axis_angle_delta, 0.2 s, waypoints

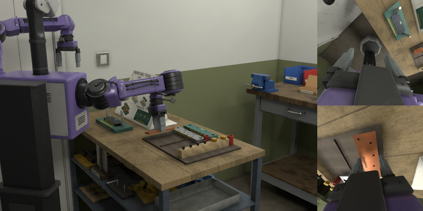R 421 -407 54, -14 -15 -98, 71 68 -20, 50. L 461 89 361, 0 0 -100, 0 -100 0, 94. Base. Camera -1212 -800 621, 94 23 -26, 23 -97 -1

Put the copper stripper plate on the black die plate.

right position: 0.0 0.0 0.4; rotation: -0.88 0.46 -0.13 0.1; gripper: 4.0
left position: 0.0 0.0 0.0
base: 0.0 0.0 0.0
